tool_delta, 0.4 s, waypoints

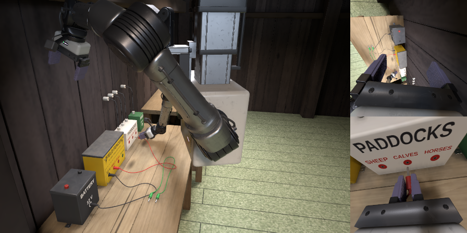R -246 821 1583, -87 48 15, 16 -1 99, 14. L -345 152 765, -40 91 13, -84 -42 34, 94. Base. Camera 887, 0 39 92, 100 0 0

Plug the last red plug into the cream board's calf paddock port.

R510501520500500500486 L500500500 B500500500
